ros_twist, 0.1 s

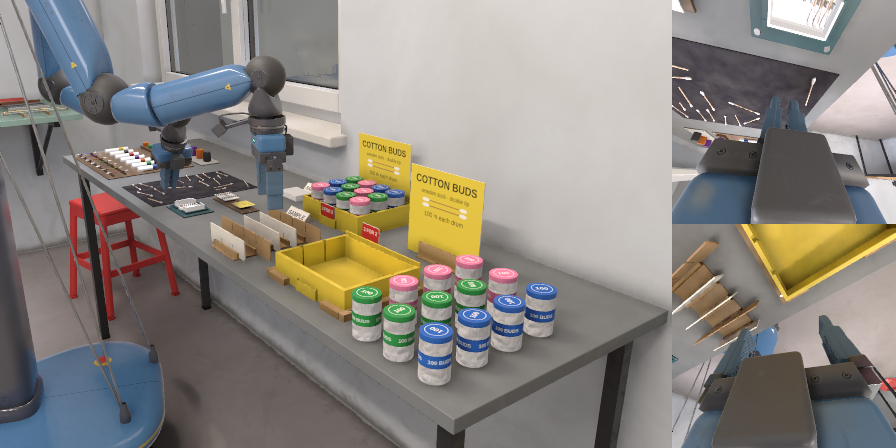R 483 -416 162, 0 0 -100, 0 -100 0, 94. L 310 178 46, -15 39 -91, -93 -36 0, 13. Base. Camera 275 -1599 511, 26 91 -32, 96 -28 -1

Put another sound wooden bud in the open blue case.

right_twist: {linear: {x: 0.000, y: 0.000, z: 0.000}, angular: {x: 0.00, y: 0.00, z: 0.00}}
right_gripper: {position: 0.094}
left_twist: {linear: {x: -0.066, y: 0.194, z: -0.020}, angular: {x: 0.00, y: 0.01, z: 0.03}}
left_gripper: {position: 0.013}
cmd_vel: {linear: {x: 0.000, y: 0.000}, angular: {z: 0.00}}
